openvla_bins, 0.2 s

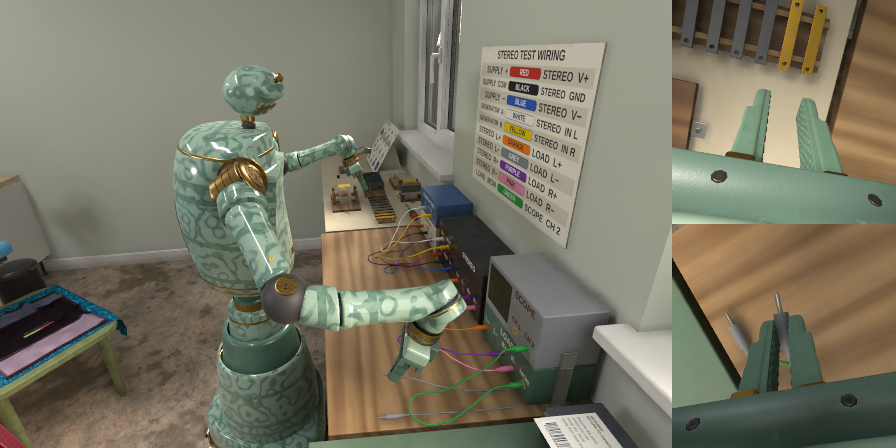R 128 319 832, -33 82 47, 24 -41 88, 10. L 124 -163 1696, 45 80 39, 6 41 -91, 23. Base. Camera 707, -7 -91 -41

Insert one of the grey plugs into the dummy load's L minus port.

136 124 134 130 155 140 0 128 128 128 128 128 128 53 128 128 128
